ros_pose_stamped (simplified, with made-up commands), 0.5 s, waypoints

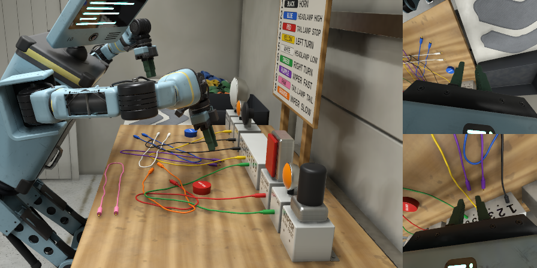R 595 -155 74, 33 -10 -94, 32 95 1, 26. L 369 392 217, 22 -14 -97, 51 86 -1, 26. Base. Camera 454 -1464 519, 7 95 -30, 100 -7 3
right_pose: {position: {x: 0.5946, y: -0.1548, z: 0.0743}, orientation: {x: 0.162, y: 0.971, z: -0.023, w: 0.173}}
right_gripper: {position: 0.0261}
left_pose: {position: {x: 0.3689, y: 0.3915, z: 0.2167}, orientation: {x: 0.261, y: 0.956, z: -0.038, w: 0.126}}
left_gripper: {position: 0.0264}
base: {forward: 0.0000, left: 0.0000, turn_left: 0.000}

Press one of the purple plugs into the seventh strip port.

right_pose: {position: {x: 0.5819, y: -0.1482, z: 0.0519}, orientation: {x: 0.167, y: 0.971, z: -0.023, w: 0.168}}
right_gripper: {position: 0.0211}
left_pose: {position: {x: 0.3687, y: 0.3916, z: 0.2169}, orientation: {x: 0.261, y: 0.956, z: -0.038, w: 0.126}}
base: {forward: -0.0001, left: 0.0000, turn_left: 0.000}
